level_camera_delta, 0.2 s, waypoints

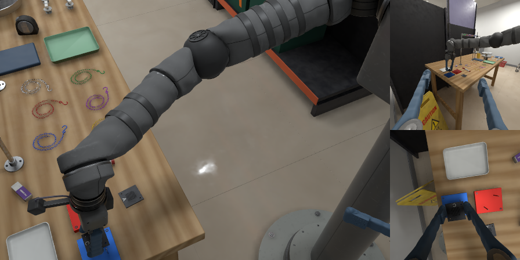R -227 790 349, -16 98 -8, -45 0 89, 45. L 256 610 252, -95 8 31, 32 16 93, 124. Camera 867, 0 77 64, 100 0 0

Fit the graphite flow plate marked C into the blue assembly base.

R498507497500502501494 L500500500
